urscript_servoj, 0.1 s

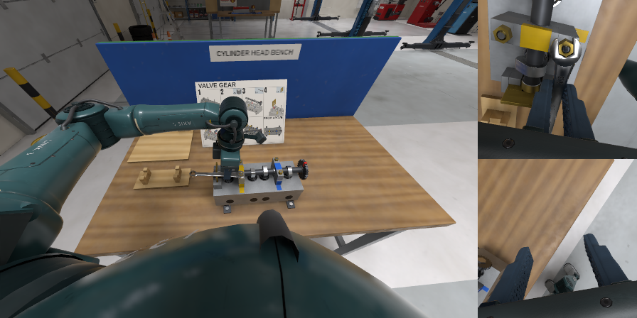R joints 77 80 -40 117 -93 115 62, 376 -418 394, 28 -15 -95, -51 -86 -1, 58. L joints 77 30 -85 108 -98 100 1, 393 102 166, -7 11 -99, -97 -24 4, 14. Torso joints 467. Base. Head 10 49. Camera 106 14 572, 65 12 -75, 18 -98 0
servoj([1.3359, 1.3980, -0.6987, 2.0371, -1.6219, 2.0132, 1.0762]) # right
rq_move(119) # right
servoj([1.3498, 0.5265, -1.4750, 1.8866, -1.7154, 1.7371, 0.0235]) # left
rq_move(223) # left
set_torso([0.467])
set_base([0.000, 0.000, 0.0000])
set_head([0.1767, 0.8490])

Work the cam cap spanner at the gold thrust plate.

servoj([1.3522, 0.5261, -1.4768, 1.8832, -1.7177, 1.7359, -0.0010]) # left
rq_move(255) # left
